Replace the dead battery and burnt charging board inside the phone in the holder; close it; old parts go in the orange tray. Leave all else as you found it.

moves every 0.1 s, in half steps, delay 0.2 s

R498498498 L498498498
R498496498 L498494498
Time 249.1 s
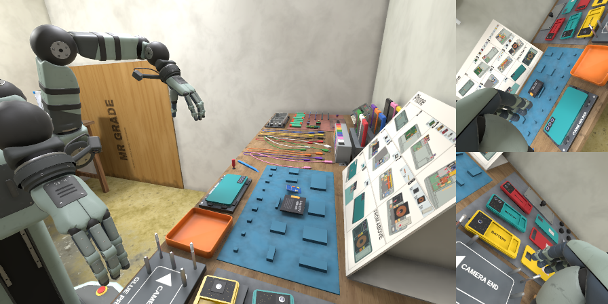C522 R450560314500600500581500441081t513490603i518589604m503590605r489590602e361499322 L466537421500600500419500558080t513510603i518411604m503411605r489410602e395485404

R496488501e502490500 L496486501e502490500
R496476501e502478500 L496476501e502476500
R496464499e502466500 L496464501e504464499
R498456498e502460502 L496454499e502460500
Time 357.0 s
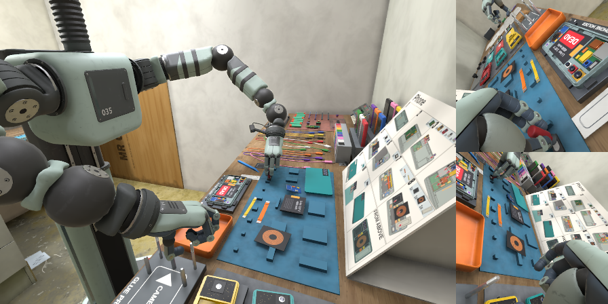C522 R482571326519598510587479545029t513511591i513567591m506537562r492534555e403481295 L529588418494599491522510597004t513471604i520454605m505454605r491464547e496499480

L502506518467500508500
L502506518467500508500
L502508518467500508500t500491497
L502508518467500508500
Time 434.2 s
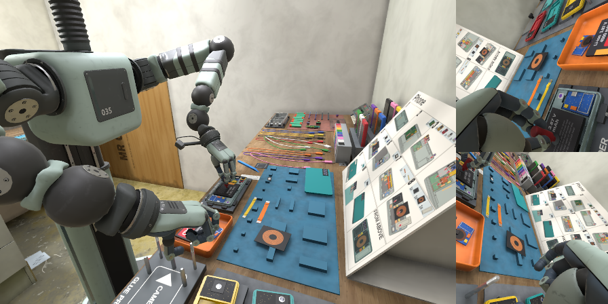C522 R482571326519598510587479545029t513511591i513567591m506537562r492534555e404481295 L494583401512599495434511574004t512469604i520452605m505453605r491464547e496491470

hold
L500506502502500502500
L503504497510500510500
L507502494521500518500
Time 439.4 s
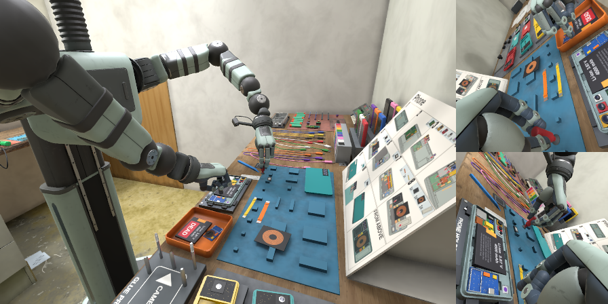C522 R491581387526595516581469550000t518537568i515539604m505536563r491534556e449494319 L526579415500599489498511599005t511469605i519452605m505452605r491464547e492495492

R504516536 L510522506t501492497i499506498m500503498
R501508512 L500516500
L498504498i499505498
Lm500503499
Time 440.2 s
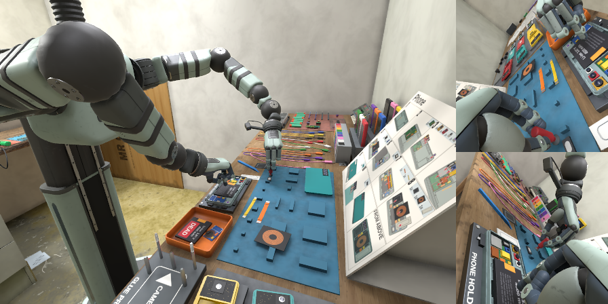C522 R493585399527595517580468550000t518537568i515539604m505536563r491534556e455498326 L530583418499599484509516598005t512470605i519452605m505452605r491464547e493499490

R497500497
L497498497
hold
hold
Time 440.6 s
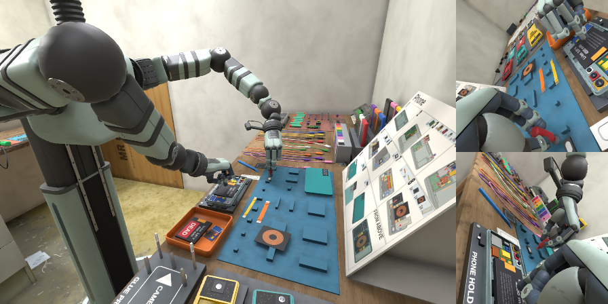C522 R493585399527595517580468550000t518537568i515539604m505536563r491534556e455498326 L530583418499599484509516598005t512470604i519452605m505452605r491464547e493499490

hold
R498508498
R498516498
R498520498
R498516498
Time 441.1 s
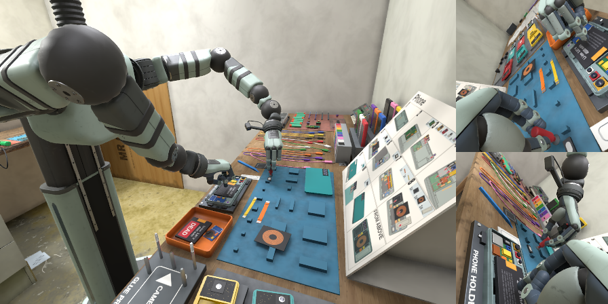C522 R493587399527595517580468550000t518537568i515539604m505536563r491534556e455500326 L530583418499599484509516598005t512470604i519452605m505452605r491464547e493499490

R498514498
R498518498
R498518498i500502501
R498512498
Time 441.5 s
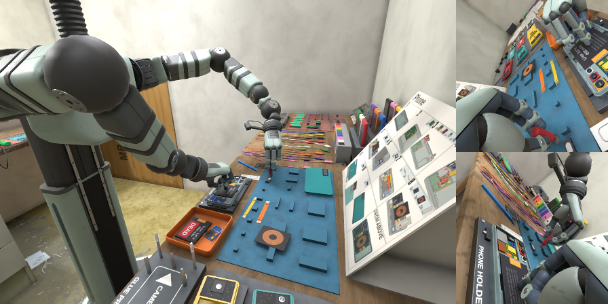C522 R493588399528594518580467550000t518537568i515539604m505536563r491534556e455502326 L530583418499599484509516598005t512470605i519452605m505452605r491464547e493499490

R497504497
R498496498
R498488498
R498480498
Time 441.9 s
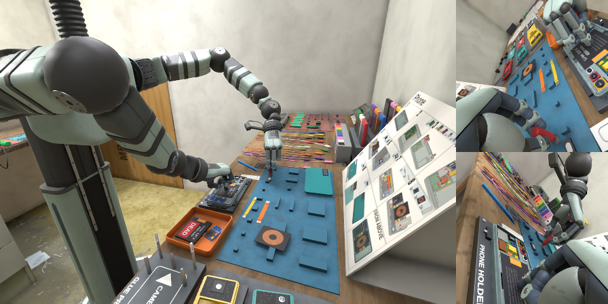C522 R493588399527595517580468550000t518537568i515541605m505536563r491534556e455501326 L530583418499599484509516598005t512470604i519452605m505452605r491464547e493499490

R495474495i500499500e491482488
R489474486
R475482463
R464494441
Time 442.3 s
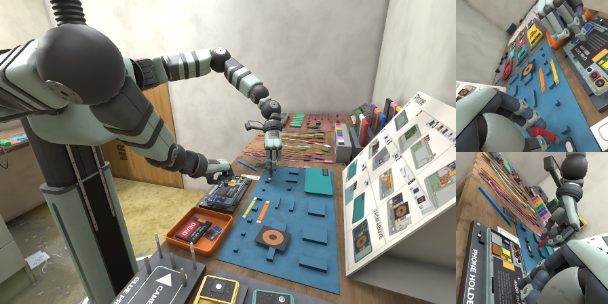C522 R492584398527595517580468550000t518537568i515540605m505536563r491534556e454498324 L530583418499599484509516598005t512470604i519452605m505452605r491464547e493499490

R466512442
R476528458
R487532480
R495528495
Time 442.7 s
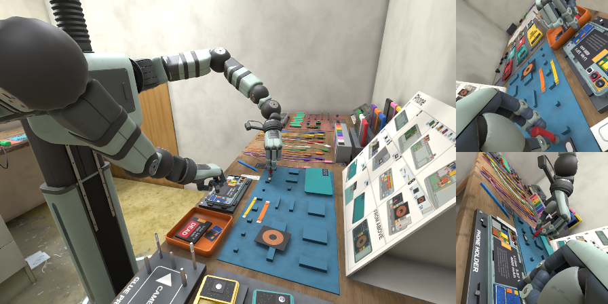C522 R486586387528595517580467550000t518537568i515539604m505536563r491534556e447500315 L530583417499599484509516598005t512470604i519452605m505452605r491464547e493499490

R498524500
R496524501
hold
Ri499502501
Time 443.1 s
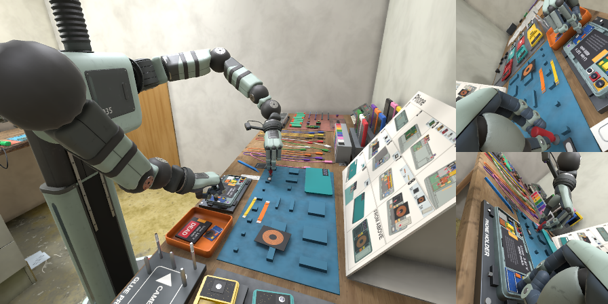C522 R486589386528594518580466550000t518537568i515539604m505536563r491534556e447504314 L530583418499599484509516598005t512470605i519452605m505452605r491464547e493499490

R498508498
R498498498
R498490500
R500484500
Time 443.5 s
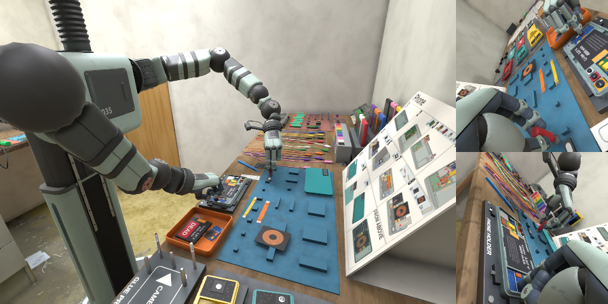C522 R486589386528594518580467550000t518537568i514541605m505536563r491534556e447503314 L530583417499599484509516598005t512470604i519452605m505452605r491464547e493499490

R508486500
R517496502i500499500
R513510501
R504518501
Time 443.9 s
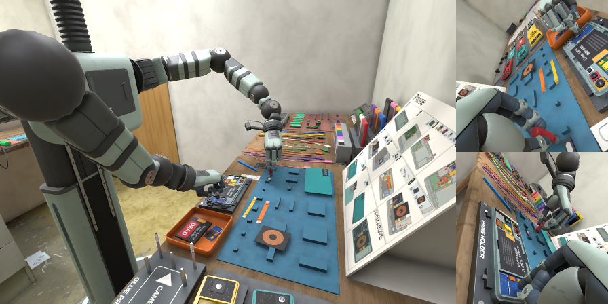C522 R488587386528595517580468550000t518537568i514541605m505536563r491534556e448500315 L530583417499599484509516598005t512470604i519452605m505452605r491464547e493499490

R498520500
R498516498
R495518497
R496516499i500502501
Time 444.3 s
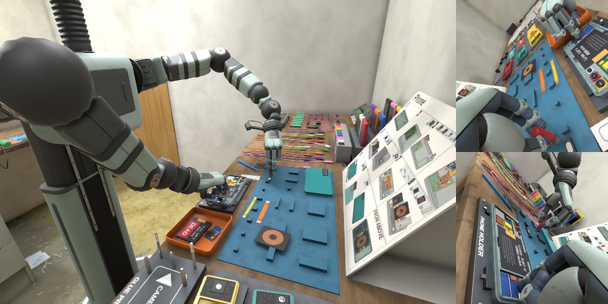C522 R489589387528594518580466550000t518537568i515539604m505536563r491534556e448503316 L530583417499599484509516598005t512470604i519452605m505452605r491464547e493499490

R498508498
R498498498
R498490498
R496484501e495490495
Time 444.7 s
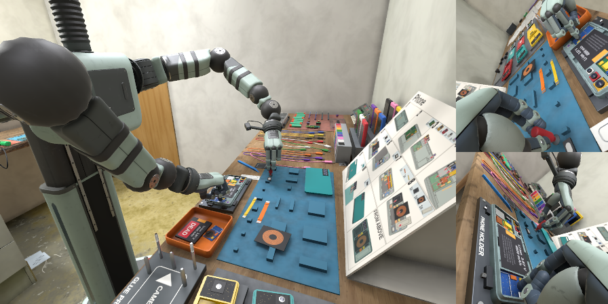C522 R489589387528594518580467550000t518537568i515540605m505536563r491534556e448502316 L530583417499599484509516598005t512470604i519452605m505452605r491464547e493499490

R496484501
Ri500499500
hold
hold
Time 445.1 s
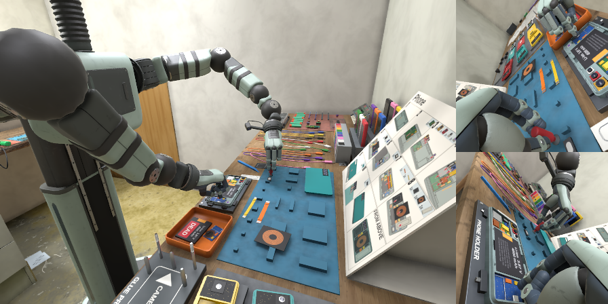C522 R489587387527595517580468550000t518537568i515541605m505536563r491534556e447500315 L530583417499599484509516598005t512470604i519452605m505452605r491464547e493499490

R498484498 L496512499508502498500
R497468495 L493522497514504497500
R495458477 L493522497512502497500
R494460454498502502500 L495516497
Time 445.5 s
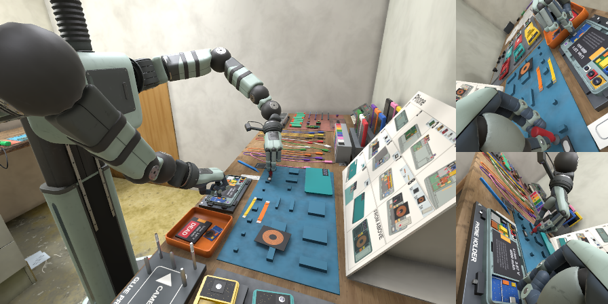C522 R489584386528595517580468550000t518537568i515539604m505536563r491534556e446497315 L530586418500599489510511599005t512470604i519452605m505452605r491464547e494499487

R490470428497504503500 L498510498
R488480410497504505500 L496504501e500512502
R487486400499504504500 L496498501t502489497i499506498m500504499
R489486400497504507500 L498490500t502488496m500504498
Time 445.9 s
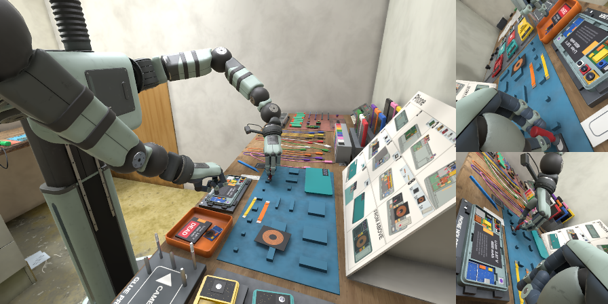C522 R487577372526595515582470549000t518537568i515539604m505536563r491534556e435488307 L530587417501600491511509599005t512470604i519452605m505452605r491464547e494499486

R487486400497504505500 L498478500t502487496i499507497m500505498
R488486402497504505500 L498472502t502492498i499506498m500503499
R488486402497504505500 L497482503
R488484402497504505500e434488480 L498492500i499505498
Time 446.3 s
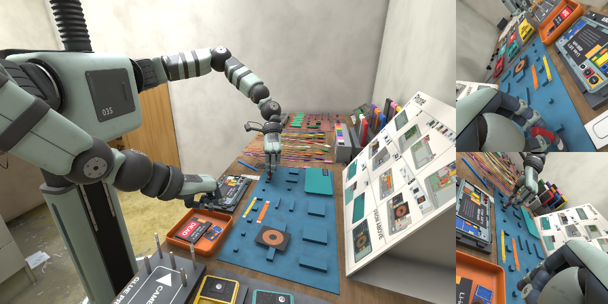C522 R485574351523596513584474547000t518537568i515539604m505536563r491534556e419483299 L530584417500600491510509599005t512470605i520452605m505452605r491464547e493498488

R489486408497504505500e441492485 Lt501491497
R489488418497504505500
R492492438497504505500
R495492458
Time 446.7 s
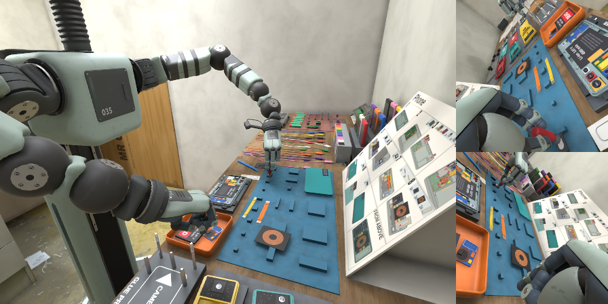C522 R483572331520597511586477545000t518537568i515539604m505536563r491534556e406481295 L530583417500600491510509599005t512470605i520452605m506452606r491464547e493497488

R496496481
hold
R498498502
hold
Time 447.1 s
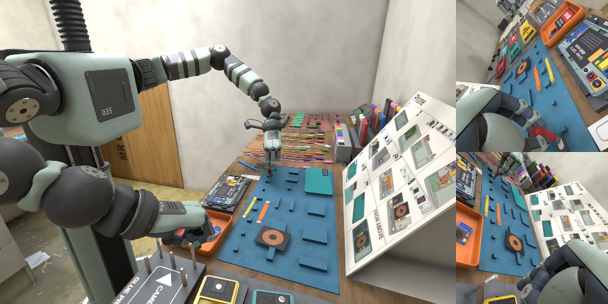C522 R482571326519598510587479544000t518537568i515539604m505536563r491534556e403480295 L530583417500600491510509599005t512470605i520452605m505452606r491464547e493497488

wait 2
R498498502
L498498502
R498498502
R498498502
L498500502
hold
L496492501
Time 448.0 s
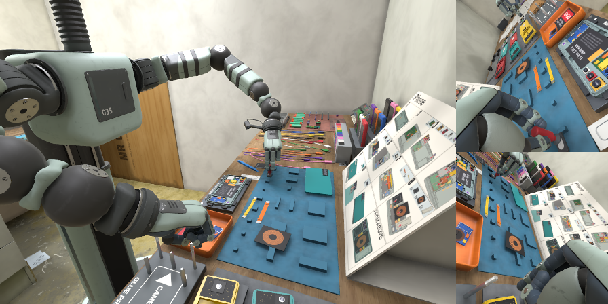C522 R482571326519598510587479545000t518537568i515539604m505536563r491534556e404480295 L530583417500600491511509599005t512470605i520452605m506452606r491464547e493497488

L491480498
L475476487500502500500
L451482472
L429490457500504500500
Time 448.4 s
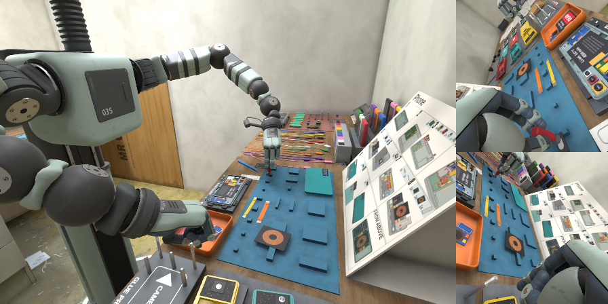C522 R482571326519598510587479545000t518537568i515539604m505536563r491534556e404480295 L528580416500600491511509599005t512470605i520452605m505452606r491464547e493495488

L417496449498506500500
L410498447498506500500
L410500447500506500500
L410498447500506500500e509502475
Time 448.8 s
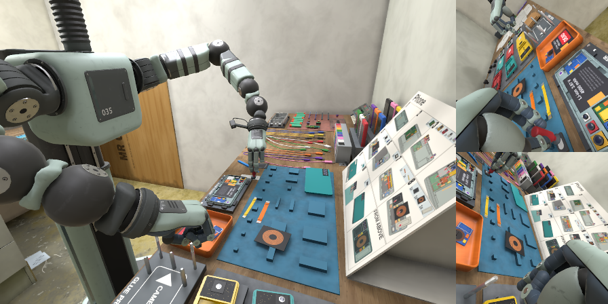C522 R482571326519598510587479544000t518537568i515539604m505536563r491534556e404480295 L511579406500600490514509599005t512470605i520452605m505452606r491464547e493493487

L410498447498506500500
L413500450
L417502453500504500500
L437508465500504500500
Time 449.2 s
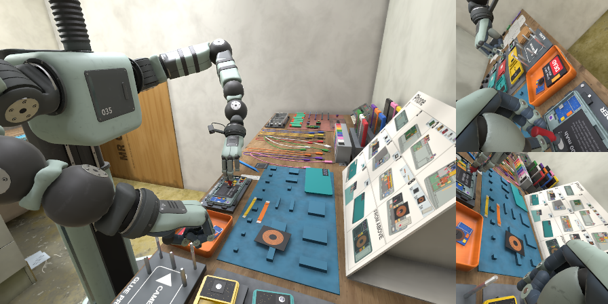C522 R482571326519598510587479545000t518537568i515539604m505536563r491534556e404480295 L493579394500600490518510598005t512470605i520452605m505452606r491464547e495493480

L463516480
L486516493
L496508501
L499502504
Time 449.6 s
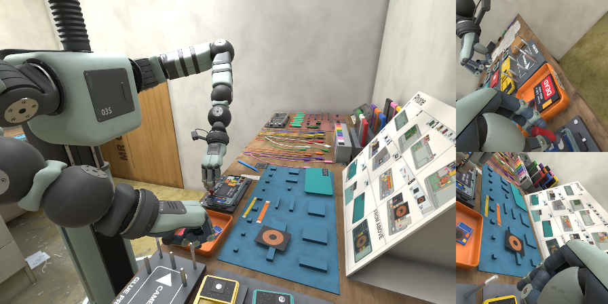C522 R482571326519598510587479544000t518537568i515539604m505536563r491534556e404480295 L484582389500600490520510598005t512470605i520452605m505452606r491464547e496494474

hold
Lt502491498m500504498
L498500500500502498500
L500502500501502494500
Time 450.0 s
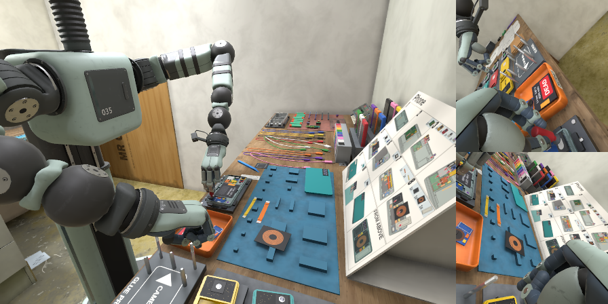C522 R482571326519598510587479545000t518537568i515539604m505536563r491534556e404480295 L484582389500600490520510598005t512470605i520452605m506452606r491464547e496495474

L500504500501502494500
L498504500
L498506500500500498500
L498506502
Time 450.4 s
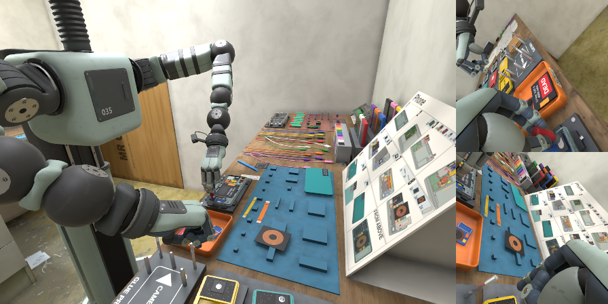C522 R482571326519598510587479544000t518537568i515539604m505536563r491534556e404480295 L484583389503600491522509597005t512470605i520452605m506452605r491464547e496495473

L498504502
hold
Lt502489496i498506498
Lt502487496i498507498m499505498
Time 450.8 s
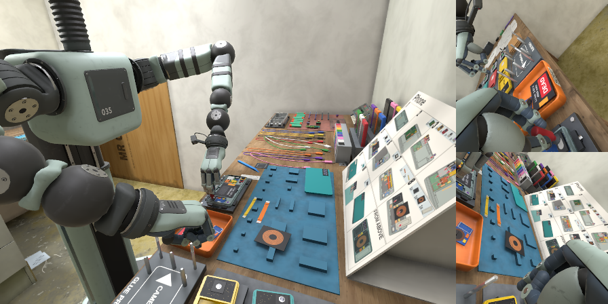C522 R482571326519598510587479544000t518537568i515539604m505536563r491534556e404480295 L484583389503599490521509597005t512470605i520452605m506452605r491464547e496495473

Lt502487495
L501502506493500504500
L503502512477500509500m500506497
L506500515466500514500t502488496i499508497
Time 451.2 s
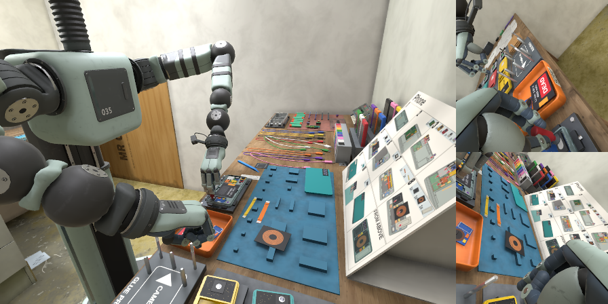C522 R482571326519598510587479544000t518537568i515539604m505536563r491534556e404480295 L484584389502599488521511597004t512469605i519452605m505452605r491464547e496496474

L506500519464500514500
L506502517462500515500
L506504515462500515500
L506506515462500515500
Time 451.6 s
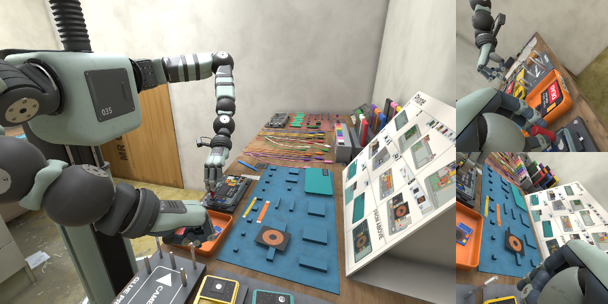C522 R482571326519598510587479545000t518537568i515539604m505536563r491534556e404480295 L485583390492593464519536591004t512469604i520452605m505452605r491464547e495506486

L506508515463500517500
L505510511472500513500e486558518
L501512506485500506500
L498514502492500502500
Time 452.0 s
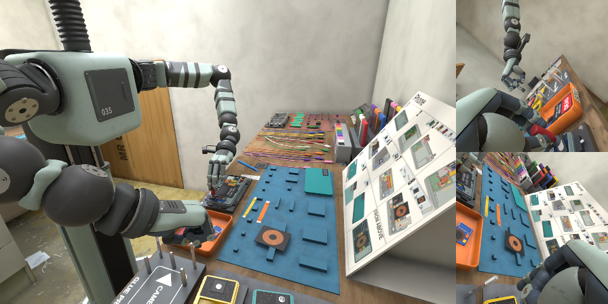C522 R482571326519598510587479545000t518537568i515539604m505536563r491534556e404480295 L485584392483580443514559579004t513468604i520451605m505452605r491464547e491517493

L498516500495500503500t501491497i497510496
L500514500497500503500
Lt501493498i498510496m500509496
L499510504
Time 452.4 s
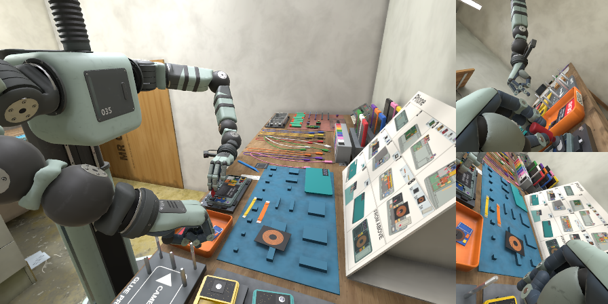C522 R482571326519598510587479544000t518537568i515539604m505536563r491534556e404480295 L485585391482577439513564576004t513466604i520449606m505450606r491464547e491521493

L499506506
L499502506504500499500
L498494502506500499500t501491497i497510496m499507497
L498486498511500495500
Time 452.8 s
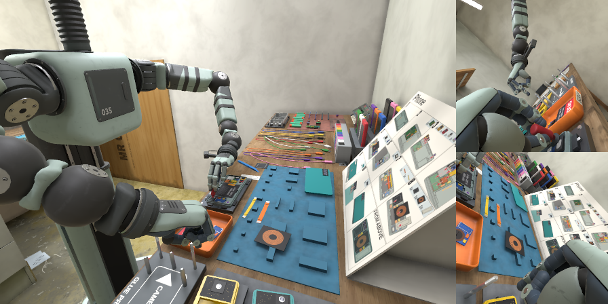C522 R482571326519598510587479545000t518537568i515539604m505536563r491534556e404480295 L486585392482577439513563577004t513469605i520452605m506452605r491464547e491520493

L495476495519500492500i498507498m499504499
L495476497519500492500t501491497i499505499m500502499
L496488499511500495500
Li499506498
